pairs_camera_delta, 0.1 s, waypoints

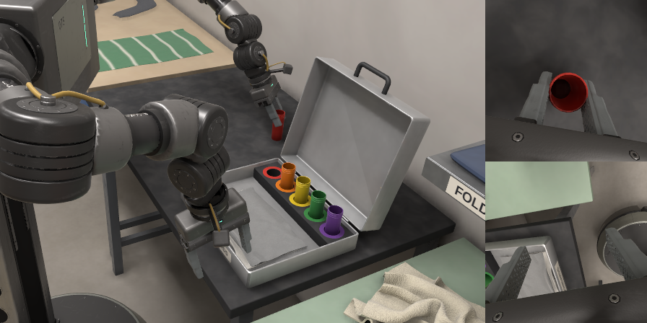R -36 166 966, 14 76 63, -86 41 -30, 85. L 108 -125 1652, 42 83 36, -32 51 -80, 33. Base. Camera 863, 6 -83 -55

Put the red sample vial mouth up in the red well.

R: position x=+0 y=+0 z=+1 rotation rx=+0.3 ry=+0.3 rz=-0.3 | L: position x=-2 y=-34 z=-34 rotation rx=-0.1 ry=+0.2 rz=-0.1 grip=-33 | base forward=+0 left=+0 turn_left=+0.0
